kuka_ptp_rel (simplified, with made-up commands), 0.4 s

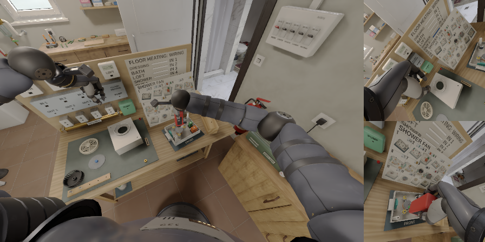R joints 74 6 -84 88 39 -80 71, 560 94 237, 0 -1 -100, 98 20 0, 36, tips 10 20 124, 22 70 125, 5 73 125, -13 68 121, -28 67 109. L joints 99 88 -85 121 73 -74 43, 468 400 387, 0 0 -100, -99 -13 0, 6, tips 15 -32 124, 16 -62 126, 7 -44 74, -10 -40 66, -22 -39 59. Torso joints 810. Base. Head 8 50. Camera 125 11 717, 64 9 -77, 14 -99 0

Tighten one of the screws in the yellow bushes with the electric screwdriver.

R: PTP_REL {A1 0.05, A2 -0.23, A3 -0.06, A4 -0.25, A5 0.08, A6 -0.37, A7 0.04}
R: GRIP(20.5)
R: SET_thumb({thumb_x 4.0, thumb_y 0.2, thumb_z 0.0})
R: SET_middle({middle_x 0.3, middle_y -0.9, middle_z 0.2})
L: GRIP(6.3)
